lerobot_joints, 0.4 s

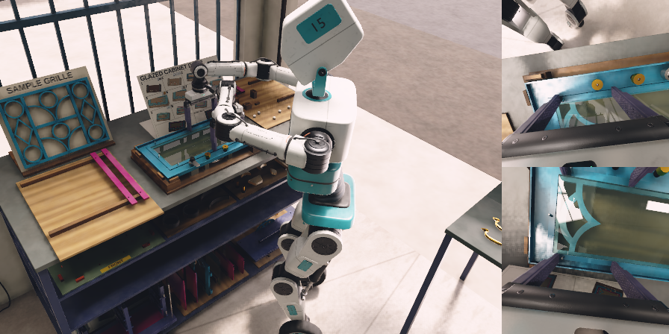R joints 80 37 -73 71 82 -98 -108, 559 -261 68, -4 4 -100, 64 77 0, 127. L joints 91 -13 -93 68 92 -88 41, 414 -139 68, 0 0 -100, 64 77 0, 127. Torso joints 369. Base. Camera 87 1348 1123, 12 -78 -61, -98 -18 4
{"right_j1.pos": 79.8, "right_j2.pos": 36.9, "right_j3.pos": -73.2, "right_j4.pos": 70.9, "right_j5.pos": 81.8, "right_j6.pos": -98.1, "right_j7.pos": -107.6, "right_grip.pos": 99, "left_j1.pos": 91.0, "left_j2.pos": -12.9, "left_j3.pos": -92.6, "left_j4.pos": 67.9, "left_j5.pos": 92.2, "left_j6.pos": -88.0, "left_j7.pos": 41.0, "left_grip.pos": 99, "t1.pos": 369.1, "forward.pos": 0.0, "left.pos": 0.0, "turn_left.pos": 0.0}

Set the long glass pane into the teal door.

{"right_j1.pos": 79.7, "right_j2.pos": 36.9, "right_j3.pos": -73.0, "right_j4.pos": 70.1, "right_j5.pos": 82.0, "right_j6.pos": -98.0, "right_j7.pos": -108.5, "right_grip.pos": 99, "left_j1.pos": 91.1, "left_j2.pos": -12.3, "left_j3.pos": -92.5, "left_j4.pos": 69.1, "left_j5.pos": 91.9, "left_j6.pos": -87.8, "left_j7.pos": 41.7, "left_grip.pos": 99, "t1.pos": 369.0, "forward.pos": 0.0, "left.pos": 0.0, "turn_left.pos": 0.0}
